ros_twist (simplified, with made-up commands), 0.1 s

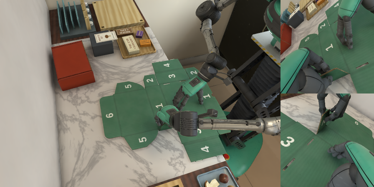R 428 41 16, 3 20 -98, 100 8 5, 96, tips 16 -12 123, 21 106 124, 3 106 125, -12 107 122, -28 104 102. L 562 121 56, 1 -2 -100, -5 100 -2, 0, tips 15 -44 121, 19 -56 124, 5 -58 124, -12 -60 122, -28 -56 109. Base. Camera 795 482 779, -18 -59 -79, -96 29 0

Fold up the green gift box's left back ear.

right_twist: {linear: {x: 0.000, y: -0.001, z: -0.020}, angular: {x: 0.00, y: 0.00, z: 0.00}}
right_gripper: {position: 0.096}
right_thumb: {thumb_x: 0.000, thumb_y: 0.000, thumb_z: 0.000}
right_index: {index_x: 0.000, index_y: 0.000, index_z: 0.000}
right_middle: {middle_x: 0.014, middle_y: 0.006, middle_z: 0.002}
right_ring: {ring_x: 0.000, ring_y: 0.000, ring_z: 0.000}
right_little: {little_x: 0.000, little_y: 0.000, little_z: 0.000}
left_twist: {linear: {x: -0.021, y: -0.024, z: 0.010}, angular: {x: -0.04, y: -0.44, z: -0.18}}
left_gripper: {position: 0.000}
left_thumb: {thumb_x: 0.000, thumb_y: 0.000, thumb_z: 0.000}
left_index: {index_x: 0.000, index_y: 0.000, index_z: 0.000}
left_middle: {middle_x: 0.000, middle_y: 0.000, middle_z: 0.000}
left_ring: {ring_x: 0.000, ring_y: 0.000, ring_z: 0.000}
left_little: {little_x: 0.000, little_y: 0.000, little_z: 0.000}
cmd_vel: {linear: {x: 0.000, y: 0.000}, angular: {z: 0.00}}
